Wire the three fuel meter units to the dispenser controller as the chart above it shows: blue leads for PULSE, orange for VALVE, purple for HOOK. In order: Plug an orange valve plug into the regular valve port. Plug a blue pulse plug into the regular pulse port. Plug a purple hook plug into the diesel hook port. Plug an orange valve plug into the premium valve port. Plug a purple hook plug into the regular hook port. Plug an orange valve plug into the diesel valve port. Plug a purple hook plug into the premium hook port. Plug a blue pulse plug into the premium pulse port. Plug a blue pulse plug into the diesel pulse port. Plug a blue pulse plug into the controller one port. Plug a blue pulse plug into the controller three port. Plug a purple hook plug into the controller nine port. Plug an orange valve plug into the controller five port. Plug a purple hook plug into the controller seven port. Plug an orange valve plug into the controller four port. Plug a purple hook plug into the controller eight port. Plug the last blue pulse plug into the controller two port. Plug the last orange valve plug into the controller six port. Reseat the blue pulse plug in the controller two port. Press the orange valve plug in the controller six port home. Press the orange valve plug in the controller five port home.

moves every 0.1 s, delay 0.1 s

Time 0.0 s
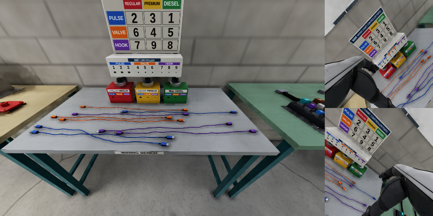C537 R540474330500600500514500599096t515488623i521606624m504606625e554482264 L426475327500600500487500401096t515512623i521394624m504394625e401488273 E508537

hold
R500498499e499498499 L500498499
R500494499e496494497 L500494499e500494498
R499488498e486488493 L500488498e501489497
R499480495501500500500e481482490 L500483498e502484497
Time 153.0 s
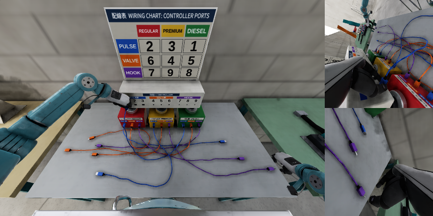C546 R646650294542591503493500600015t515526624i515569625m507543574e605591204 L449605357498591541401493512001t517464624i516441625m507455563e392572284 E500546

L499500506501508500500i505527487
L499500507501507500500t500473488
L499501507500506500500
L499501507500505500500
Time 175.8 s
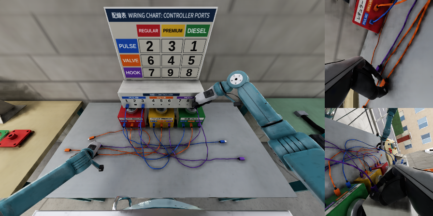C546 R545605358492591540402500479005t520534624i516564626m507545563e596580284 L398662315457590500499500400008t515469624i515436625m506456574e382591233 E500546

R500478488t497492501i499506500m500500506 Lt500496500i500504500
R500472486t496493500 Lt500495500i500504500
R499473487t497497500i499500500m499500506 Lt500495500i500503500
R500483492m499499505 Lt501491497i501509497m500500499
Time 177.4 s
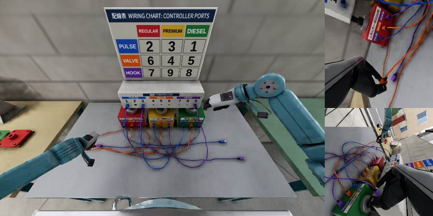C546 R559594338505591541401500512016t516525624i515569625m506543574e616578262 L404636320457590505476494403001t515464624i516440625m507456565e371575240 E500546

R526507475500518500500e521494459 L520450515496516501500t503478491i504523490m500499498
R526511477500518500500 L522452517497516501500t503480492i504521491
R526514480500519500500 L525455518498516501500t503478491i504522491
R526517484500519500500 L530458519499516501500t503479492i504521492
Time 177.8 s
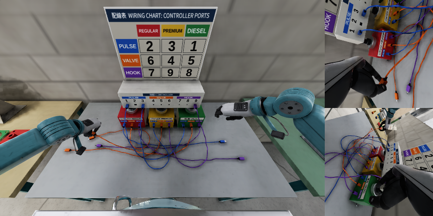C546 R572598327518591538409500542016t516525624i515569625m506543574e624575244 L414612327458590512451489413001t515464624i516440625m507455563e371572250 E500546

R525521487499519500500 L537463517499516500500t501487496i502513496
R524524489499519500500 L543469514499516500500t501489497i502511496
R523527490500519500500 L548478511500517500500
R523529490500519499500 L551486509500518500500
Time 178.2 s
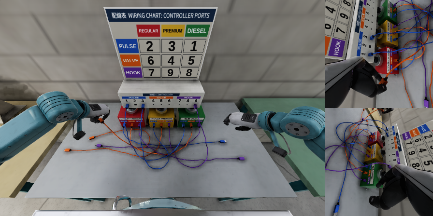C546 R582608322527591531425500566016t516525624i515569625m506543574e624577231 L432599334461590521432488428002t515465624i516440625m507455563e380576266 E500546

R522530490500519499500e483523475 L553492509500518499500
R521530490500519499500 L554496511501518498500
R521531489500519500500 L554498512501518497500
R521531488500519500500 L553499511501518497500
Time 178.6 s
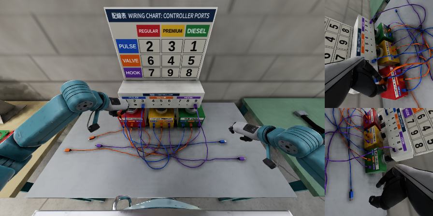C546 R591620318534591524443500582016t516525624i515569625m506543574e616587221 L453597338469590530417489446002t515465624i516440625m507455563e393580279 E500546

R520531489500519499500 L553499511501518497500
R520531490500519499500 L553499511502519496500t502487496i501513496
R520531492500519500500 L553499512502519496500t503484495i502515495
R521531492500519500500 L552499512501519496500t503482493i503518493
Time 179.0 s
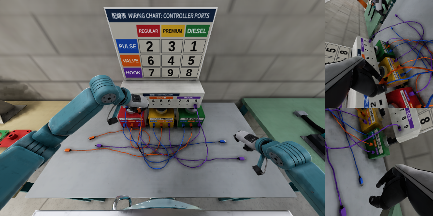C546 R600633313539591513468500595016t516525624i515569625m506543574e606595214 L476596343482591538405494470002t515465624i516440625m507455563e407580289 E500546

R521531493500519499500 L547504514501519495500t503480492i504520492
R520530493500519499500 L538512519501518495500t503477491i504523491
R517526494500516500500 L525519520501514496500t504475490i504525489
R514521495500511500500 L511521518
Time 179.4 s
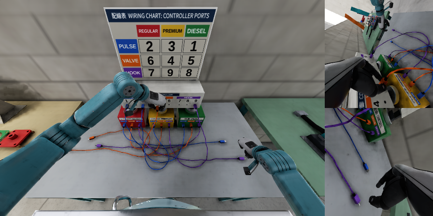C546 R609647309541591501498500600016t516525624i515569625m506543574e595602212 L496601351499591542400500498001t515464624i517440626m507455563e418580294 E500546

R509513497501506499500 L502517512500502499500
R504505499 L499508505
R501501500500500500500 L499502501t503482493i503518493
R500500500 Lt502489496i502511496
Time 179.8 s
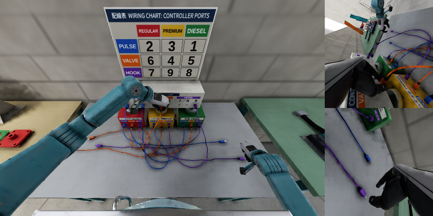C546 R612651308542591499503500600016t516525624i515569625m506543574e593603212 L496605354500591542400500500001t515464624i516440625m507455563e420581294 E500546

hold
hold
hold
hold
L501500501499499500500
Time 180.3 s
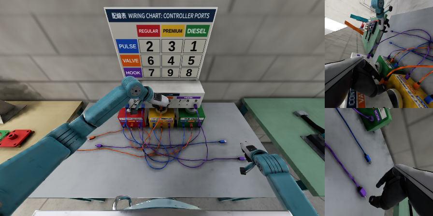C546 R612651308542591499503500600016t516525624i515569625m506543574e593603212 L496605354500591542400501500002t515465624i516440625m507455563e419581294 E500546

L501500503499498500500
L501499505499498500500
L500499506
L500500506
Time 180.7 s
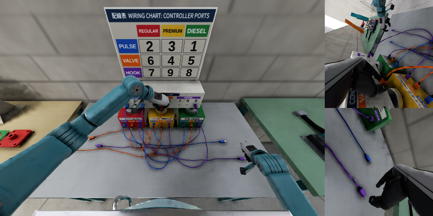C546 R612651308542591499503500600016t516525624i515569625m506543574e593603212 L496605356500591541400500498002t515465624i516440625m507455563e421580294 E500546

L500500505
L500500504
hold
Lt501486495i502514495
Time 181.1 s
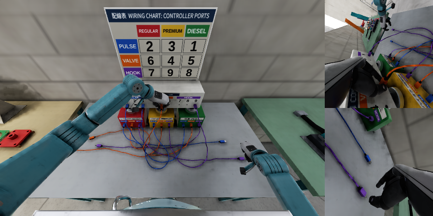C546 R612651308542591499503500600016t516525624i515569625m506543574e593603212 L497605357500591541400501498002t516465624i516440625m507455563e421580295 E500546

Lt501483494i503516494
Lt501481493i503519493
L499500502500502500500t502475490i504525489
L498500503500505500500t502472488i504528487
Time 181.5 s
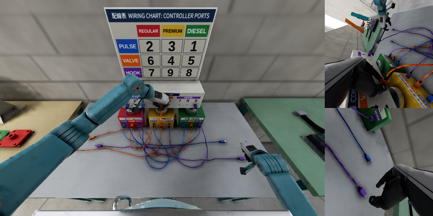C546 R612651308542591499503500600016t516525624i515569625m506543574e593603212 L497605357500591541400501499002t516464624i516441625m507455563e421580295 E500546

L498501505500507500500
L498501506501507500500t502472487i503527487
L499500506501507500500
L499501507500506500500
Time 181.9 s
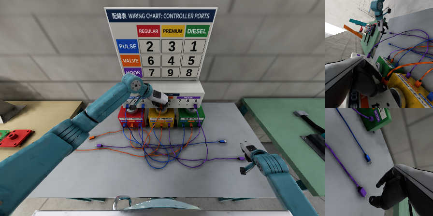C546 R612651308542591499503500600016t516525624i515569625m506543574e593603213 L496605358504591541400501509001t517464624i517441625m507455563e422578296 E500546

L498501507500506500500
L498501507501505500500
L498501508501505500500
L498501509501505500500
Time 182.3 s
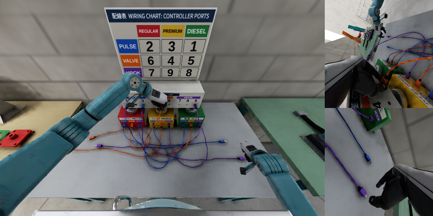C546 R612651308542591499503500600016t516525624i515569625m506543574e593603213 L496605359508591540402501517001t519463624i517440625m507455563e422577297 E500546

L498501507500504500500
L498501506t499474488
hold
L498501505501500500500
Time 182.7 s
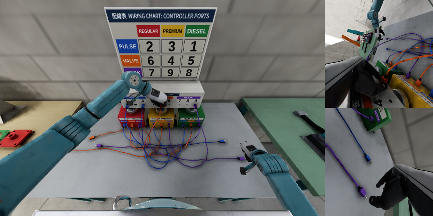C546 R612651308542591499503500600016t516525624i515569625m506543574e593603213 L496605360510592539402501521000t519463624i517440625m507455563e423576298 E500546

hold
Lt497474489i504529486
R500502501t500501500i500499500 Lt498480492i503522490
R500513501t500503500i500498500 L498501502t499493498i501508498
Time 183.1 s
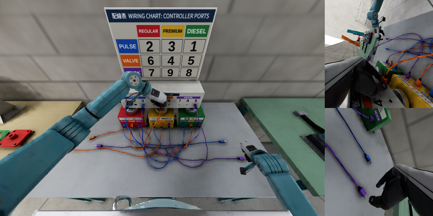C546 R612651308542591499503500600015t516526624i515568625m506543574e593603213 L496605360510591540402501522001t520463624i520439626m507455563e423577298 E500546

R500524502t500511498i501490498m500500498 L498502499t500501500i499500500
R501527501t499500500i500499500m500501500 L498502497500500501500t499501500i497499500
R501523500500499499500t500507498i501493498m500500498 Lt499502500i499499500
R500514500t499497501i499503501m500500501 L499501498t500503500i499499499
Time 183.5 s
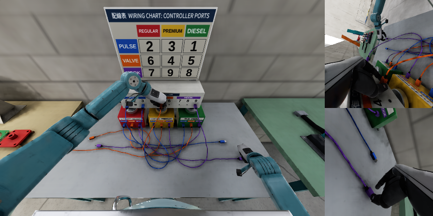C546 R612661308542591499502500600009t515530623i516564624m506544573e590605213 L495605359509591540402500521004t519464624i518436626m507455563e422577297 E500546

Rt500501501i499499501 L500499497t499507500i499496499m500500502
R500501500 L500489493t498508500i498494499m500501506
R500501500t500503501i500497501 L500478489t497507500i498494499m500502507
Rt500504500i501495500 L500472486i499498500m500501507
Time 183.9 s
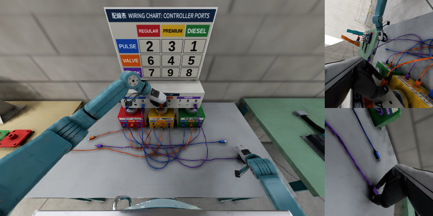C546 R612662308543590499502500600007t515531624i515563626m506543574e590605213 L495600356509591540402500521014t517472624i516431625m507456568e421576297 E500546

Rt500505500i501494500 L500473486i500501500m499500506
Rt500505500i501494500 L500483491t499501501
Rt501506498i501493498
Rt501516494i502484493m500500497
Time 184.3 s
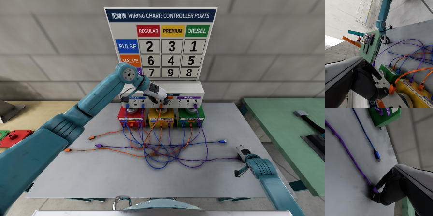C546 R612662308543590499502500600003t515534625i516560626m506544574e590605213 L495593352509591540402500521015t516474625i516431625m506457573e419574298 E500546

Rt503525489i504476488 Lm500500501
Rt503525489i505476488m500500497
R500493500500498500500i505476489m500500497 L495500498500498501500
R500480500500495500500m500500497 L484500495500493502500
